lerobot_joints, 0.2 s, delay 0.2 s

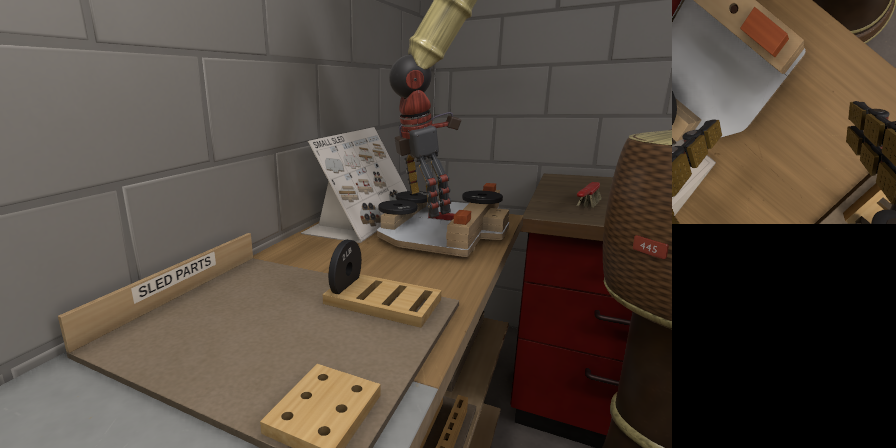R joints 30 32 27 89 -17 41 -8, 478 -320 142, -22 -9 -97, 13 98 -12, 128. Torso joints 424. Base. Camera 987 504 390, -32 -90 -29, -94 34 -3
{"j1.pos": 30.2, "j2.pos": 31.8, "j3.pos": 27.2, "j4.pos": 89.4, "j5.pos": -16.8, "j6.pos": 41.1, "j7.pos": -8.1, "grip.pos": 97, "t1.pos": 424.2, "forward.pos": 0.0, "left.pos": 0.0, "turn_left.pos": 0.0}

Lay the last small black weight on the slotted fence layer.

{"j1.pos": 22.4, "j2.pos": 28.9, "j3.pos": 30.9, "j4.pos": 88.8, "j5.pos": -19.5, "j6.pos": 27.8, "j7.pos": 17.5, "grip.pos": 97, "t1.pos": 424.2, "forward.pos": -0.1, "left.pos": 0.0, "turn_left.pos": 0.0}
